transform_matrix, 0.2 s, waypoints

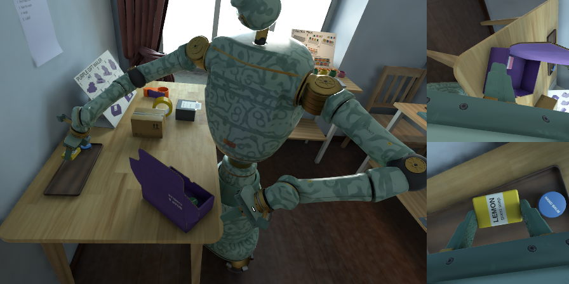R 536 -527 802, 24 -37 -90, -85 -52 -1, 65. L 428 173 886, 40 -61 -69, -3 -76 65, 0. Base. Camera 841 350 1516, -67 -42 -61, -59 80 11
right matrix: 0.465 -0.853 0.239 0.536 -0.767 -0.522 -0.372 -0.527 0.442 -0.010 -0.897 0.802; gripper: 0.065
left matrix: 0.916 -0.032 0.399 0.428 0.238 -0.759 -0.607 0.173 0.322 0.651 -0.688 0.886; gripper: 0.000
base: 0.000 0.000 0.000

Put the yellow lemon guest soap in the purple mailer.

right matrix: 0.554 -0.785 0.277 0.514 -0.708 -0.619 -0.340 -0.481 0.439 -0.008 -0.899 0.862; gripper: 0.056
left matrix: 0.918 -0.034 0.395 0.427 0.230 -0.765 -0.602 0.174 0.322 0.643 -0.694 0.886
